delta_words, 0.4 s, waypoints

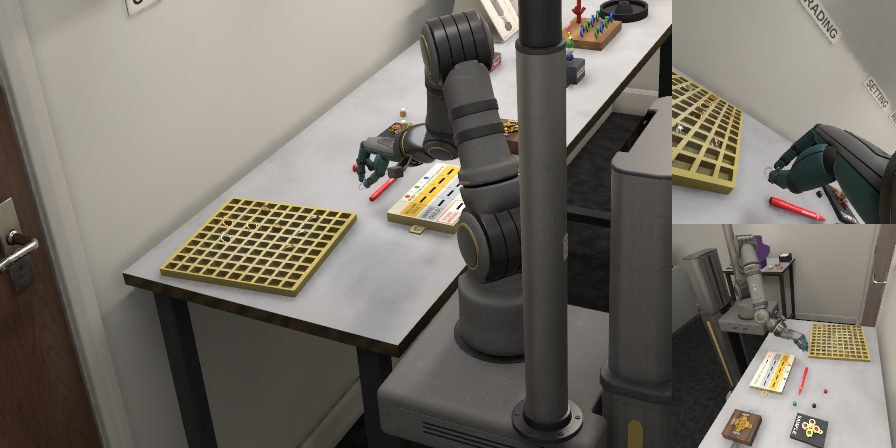R -48 923 1747, -38 90 23, -55 -42 72, 0, tips 13 32 105, 14 47 105, 5 37 61. Base. Camera 1844, -5 50 86, 99 11 0

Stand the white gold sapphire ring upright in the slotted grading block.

R right 124 down 11 away 34 tipnear 4 ccw 14 tipright 18t500501499i500499500m500500500 B500500500
